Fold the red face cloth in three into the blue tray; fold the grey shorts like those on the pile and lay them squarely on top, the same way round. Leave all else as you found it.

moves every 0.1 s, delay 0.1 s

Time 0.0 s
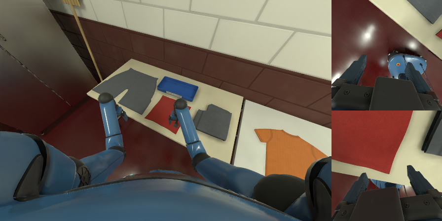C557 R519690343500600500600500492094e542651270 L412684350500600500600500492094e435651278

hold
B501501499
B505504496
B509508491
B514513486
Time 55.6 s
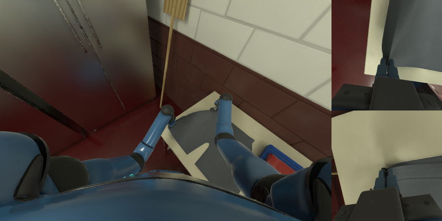C557 R612696382523593530560511420008e572639289 L507692340514599508561498421007e459653268

R507479490506500503500 L509466489504500492500
R507480489506500503500 L511466487505500492500
R509480488506501503500 L512467485505500491500
R510481487506501503500 L513468483505500491500
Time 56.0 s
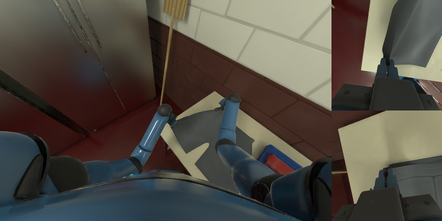C557 R615689378519591537559519422008e572642283 L511679336525596515561496421007e457654265

R511483485506500502500 L514469481505499491500
R512484485507500502500 L515471480504499491500
R512485484507500503500 L516472479504500491500
R512487483506500503500 L517475478505500492500
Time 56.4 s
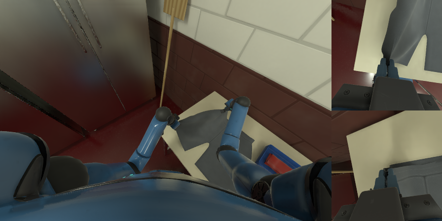C557 R620680371516587547557531424009e574647274 L518663327539589523561493421007e456655259

R513489483506501503500 L518478477505500492500
R513491483505501503500 L517479477504500491500
R512493484505500503500 L516482478504500492500
R511495485505500502500 L517484479504499493500
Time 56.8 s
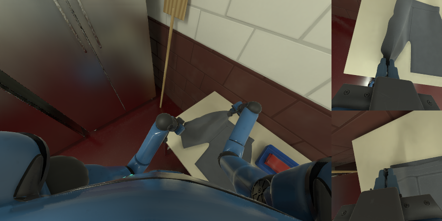C557 R625676364512584553555538426009e574648270 L525655318548583528561492421007e454656256

R511496486505500502500 L516487479504499493500
R510497487504500502500 L514489481503500493500
R509498488504501502500 L512491483503500494500
R507499490503501501500 L511493486503500495500
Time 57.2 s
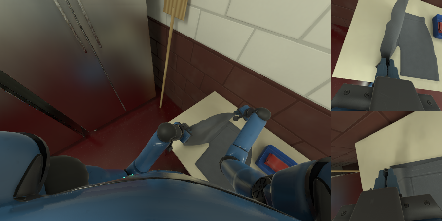C557 R630674358509580559554546429009e575650264 L533649308557575534561490421007e451657251

R504499494502500500500 L506496491
hold
hold
hold
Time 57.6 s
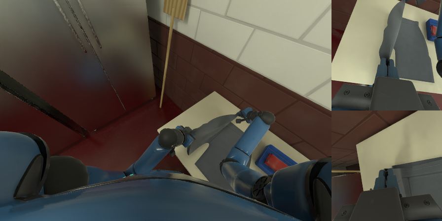C557 R632673355509578561553549430009e575651263 L535647305559573535560490421007e451657250

hold
R500500500
L500500500
R500500501
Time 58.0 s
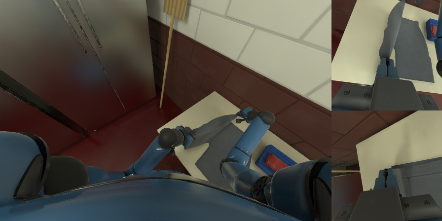C557 R632674355509578561553548430009e575651263 L535647305559573535560490421007e451657250

hold
R500500500
hold
hold
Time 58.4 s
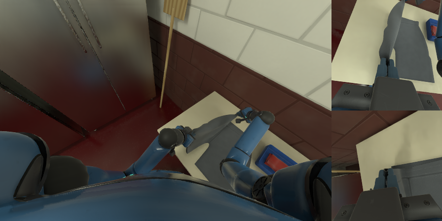C557 R632674356509578561553548430009e575650263 L535647305559573535560490421007e451657250

hold
hold
hold
hold
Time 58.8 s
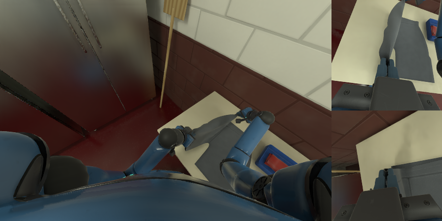C557 R632674356509578561553548430009e575650263 L535647305559573535560490421007e451657250

hold
hold
hold
hold
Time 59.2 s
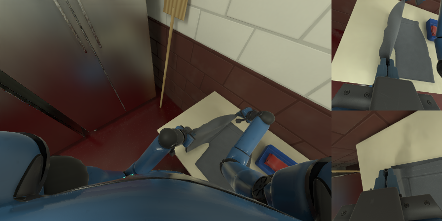C557 R632674356509578561553548430009e575650263 L535647305559573535560490421007e451657250

hold
hold
hold
hold
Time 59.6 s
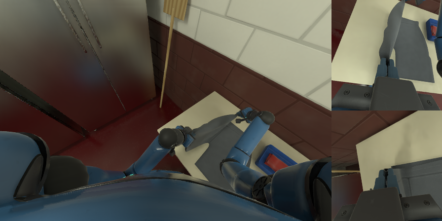C557 R632674356509578561553548430009e575650263 L535647305559573535560490421007e451657250

L499500500
hold
R499499501 L499499500 B500499500
R498499501 L498499501 B499498500
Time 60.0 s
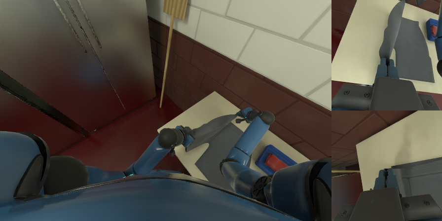C557 R632674356509579561553548430009e575650263 L535647305559573535560490421007e451657250

R498500502 L498499501 B498498500
R498500502 L498500501 B498498499
R497499502 L497500501 B498497499
R496499503 L496499502 B498496499
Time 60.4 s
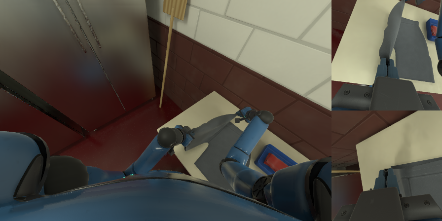C557 R631674357509579561553548430009e575650263 L534648306559573535560490421007e450657250

R495500504 L495499503 B498496500
R495500504 L495500504 B497496499
R494500504 L495500504 B496495499
R494499504 L494499504 B496495499
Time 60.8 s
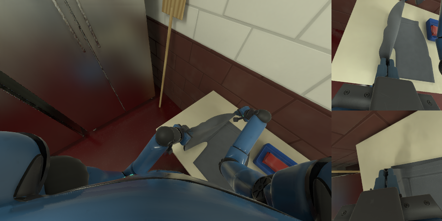C557 R628674358509579561553548430009e574650263 L532648308559573535560490421007e449657249

R494499505500499500500 L493499504500499500500 B496494499
R493499506 L493499504 B496493499
R492500507 L493500505 B496493499
R492500507 L492500506 B495493498
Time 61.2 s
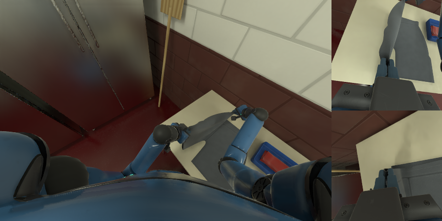C557 R626674361508579561554548431009e573650265 L529647310559573536561489421007e449657249

R491500507 L491499506 B494492498
R490499507 L490499506 B494491499
R490499507 L490499506 B494491498
R490499508 L490500507500499500500 B494491498
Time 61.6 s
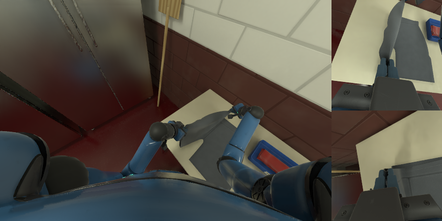C557 R622674364508579561554548431009e572650266 L525647313559573536561489421007e448657249

R489500509500499500500 L490500508 B494491498
R488500510 L489499508 B494490498
R488500510 L488499508 B493489498
R488499509 L488500508 B492489498
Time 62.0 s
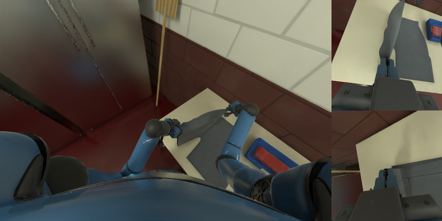C557 R616674368508579561554548431009e571650267 L520647316558573536561489422007e447657248

R488499509 L489500507500499500500 B492489498
R487499510501499500500 L488499507 B492489498
R486499511 L487499509 B492488498
R486499511 L486500510 B492488497
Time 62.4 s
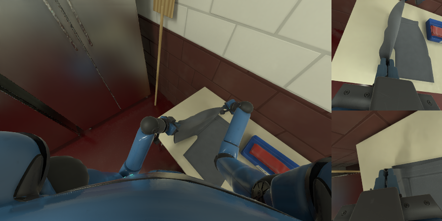C557 R611674373507578562555549432009e569650270 L515647320558573536562489422007e446657249

R486500511 L487500510501499500500 B492487497
R486500511500499500500 L487499510 B492487498
R485499511 L486499509 B491487498
R485499511 L485499509 B491487497
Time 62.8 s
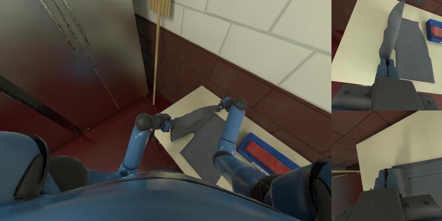C557 R604674378507578562555548432009e568649272 L509647324558572537563490423007e446657249

R484499512 L485499510500499500500 B491487497
R484499512500499500500 L485500510 B491486498
R484500512 L485500510 B490486498
R484500512 L485499510 B490486497
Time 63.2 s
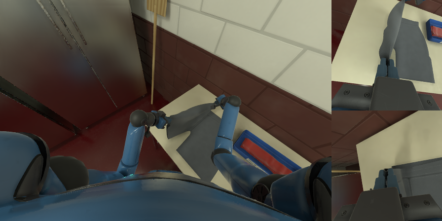C557 R597674383506579561556548433009e567648275 L502647329558572538563490423007e447657250

R484500512 L485499510500499500500 B491486497
R484499512 L484500510 B491486497
R483499512500499500500 L484500511 B490486497
R482500512 L484499511500499500500 B490486497
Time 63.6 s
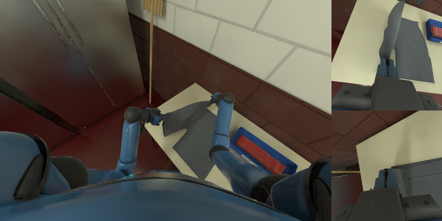C557 R589674389506579561556548433009e564646278 L495648334558572538564489424007e447657252

R483499512 L484499510 B491485497
R484499512501499500500 L484500510 B491485497
R484499512 L485500511 B490486498
R483500512 L485499510500499501500 B490486498
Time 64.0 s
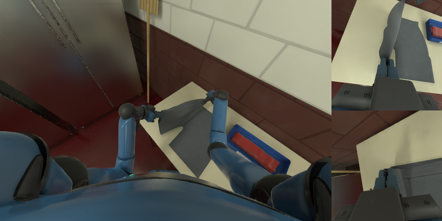C557 R583674394505578562557549434009e562645282 L489648338557572538564489424007e446657255

R483499512 L483499510 B490485497
R483499512500499500500 L483499510500499500500 B490485497
R484500512 L485500510 B490486497
R483499512 L485500510 B491486497
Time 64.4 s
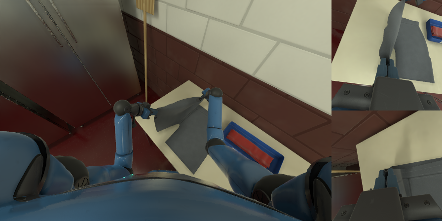C557 R576674399505579562558548434009e560643286 L482647343556573539565489425007e445656259

R483499512 L484499510 B491486497
R483499512500499500500 L484499510500499500500 B491486497
R484499511 L485500509 B490486497
R484499510 L485499509 B491487498
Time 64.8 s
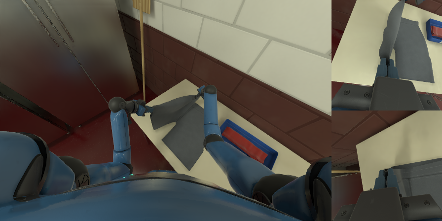C557 R568674405504579562558548434009e557641290 L475648347556573539566489426007e444656262

R485499510 L485499509501499500500 B491487498
R484500511 L485500509 B491487497
R484500511500499500500 L485500509 B491487497
R485499510 L485499509 B492487498
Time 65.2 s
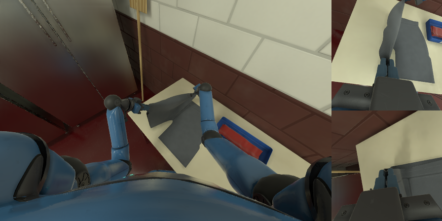C557 R560674410504579562558548435009e555637295 L468648352556572540566490426007e443655266

R485499510 L486499509500499500500 B492487498
R486499510 L487500508 B491488498
R486500509 L487499507 B492488497
R486498509501499500500 L486499507 B492488498
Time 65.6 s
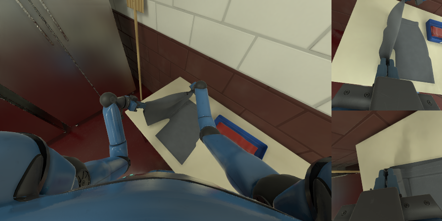C557 R554674415504579562559548435009e552633299 L462647356556572540567489426007e441654269

R487499509 L487499507 B492489498
R487500509 L488500507500499500500 B493490498
R487499508 L488500507 B494490498
R488499508 L488500507 B493490498
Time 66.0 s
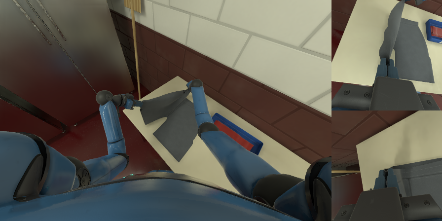C557 R548674419503578562559549436009e550630302 L456648359556572541567489427007e439653273

R488500508500499500500 L489499507 B493490498
R489499507 L490498506 B494490498
R490499506 L490499505 B494491498
R491500506 L491500505500499501500 B494492498
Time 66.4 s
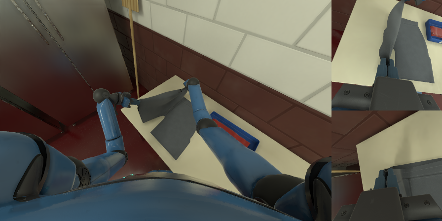C557 R543674422502578562560549436009e547626306 L452647362556572541567489427007e437652275

R490499506 L491500505 B495492499
R490499505 L491500505 B495492499
R491499506 L492499505 B495493499
R493500505500499500500 L492499504 B496494498
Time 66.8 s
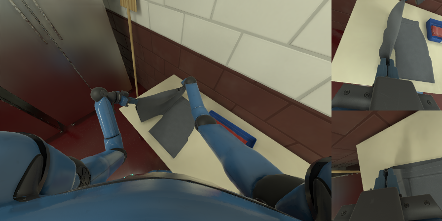C557 R539674424502578562560549436009e546622309 L448648364555573541568490428007e435651277

R493499504 L493499503 B496494499
R493499504 L494499503 B496494499
R494499504 L494499503 B497495499
R495499503 L495500502500499499500 B497496499
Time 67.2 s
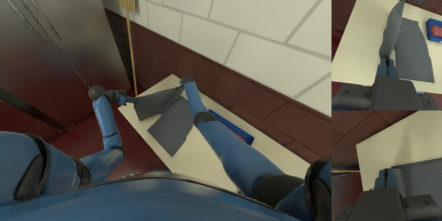C557 R536674426502578562560549437009e544620311 L446647366555573541568490427007e434650279

R495500503 L495500502 B497496499
R496499502 L496499502 B498497499
R497498502 L497499501 B498497500
R498500502 L497500501
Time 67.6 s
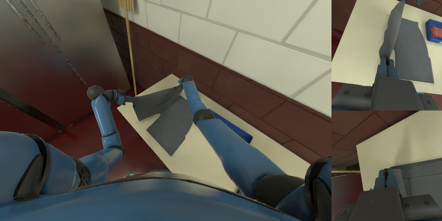C557 R535674428502578562560549437009e543617312 L444647367555572542569489428007e433650280

R498500501 L498499501 B499498500
hold
R499500500 L499500500 B499499499
hold
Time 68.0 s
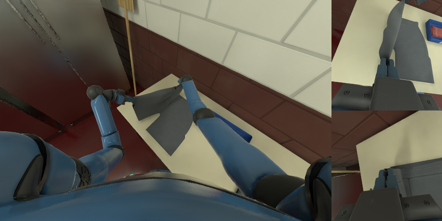C557 R534674428502578562560549437009e543616313 L443647367555572542569489428007e433649280

R500499500
hold
L500499500
hold
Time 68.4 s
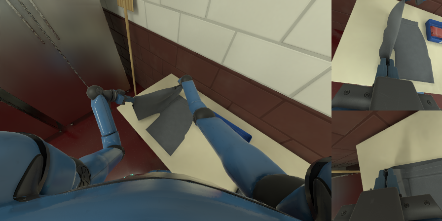C557 R534674428502578562560549437009e543615313 L443647367555572542569489428007e433649280

hold
hold
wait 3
R502500497 L506499492501500501500
R505500494500499501500 L513499485
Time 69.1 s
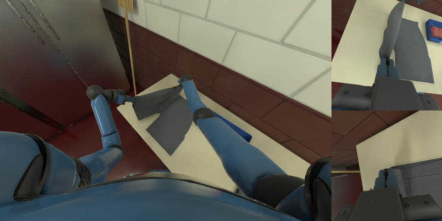C557 R534674428502578562560549437009e543616313 L443647367555573542569490428007e434650279

R507500492 L516498482501500502500
R508499491499500500500 L516498481502500502500
R508500491499500500500 L517499481502500502500
R507500492 L516500482502500501500
